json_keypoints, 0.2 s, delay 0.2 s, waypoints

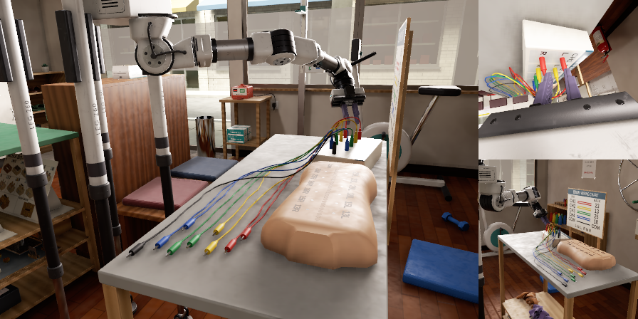R 755 375 897, 29 -63 -73, 93 37 4, 22. Base. Camera 847 -860 1130, -37 88 -30, 92 38 -3
{"arm": {"points": [721.2, 450.1, 984.4, 736.1, 367.3, 896.3, 774.8, 382.9, 898.1]}, "base": [0.0, 0.0, 0.000]}

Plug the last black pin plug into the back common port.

{"arm": {"points": [672.6, 461.2, 1023.5, 683.0, 380.8, 932.5, 723.3, 389.9, 938.7]}, "base": [-0.5, -0.3, 0.000]}
